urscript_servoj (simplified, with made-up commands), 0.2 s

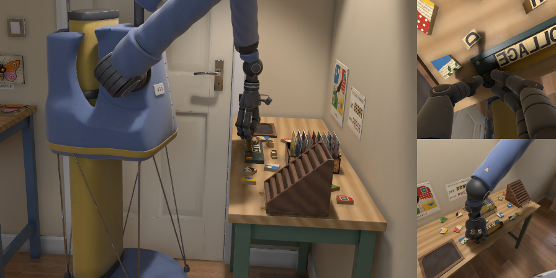R joints 135 6 -121 131 -43 19 -42, 484 73 866, 0 0 -100, -30 -95 0, 13, tips 0 -18 176, 15 17 177, -15 18 177. Torso joints 512. Base. Camera 824 -1874 1414, -24 93 -28, 97 26 3
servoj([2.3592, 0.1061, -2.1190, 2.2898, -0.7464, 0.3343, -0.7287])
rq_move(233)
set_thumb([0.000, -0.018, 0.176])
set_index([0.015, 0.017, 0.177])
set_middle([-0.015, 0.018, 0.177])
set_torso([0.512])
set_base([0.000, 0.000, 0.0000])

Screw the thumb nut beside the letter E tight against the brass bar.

servoj([2.3406, 0.1189, -2.0982, 2.2901, -0.7758, 0.3309, -0.3142])
rq_move(254)
set_thumb([0.000, -0.004, 0.171])
set_index([0.015, 0.008, 0.174])
set_middle([-0.015, 0.007, 0.173])
set_base([0.000, 0.000, -0.0004])
